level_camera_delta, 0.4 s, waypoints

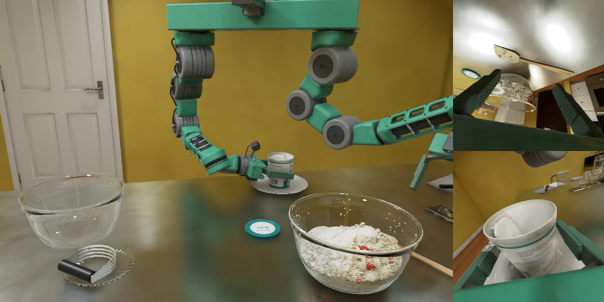R 197 424 1173, 95 19 24, 24 0 -97, 104. L 508 346 800, -45 84 -30, 56 0 -83, 104. Base. Camera 488, 0 29 96, 100 0 0

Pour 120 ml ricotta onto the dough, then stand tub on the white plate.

R492497499500500500500 L500500500 B500500500
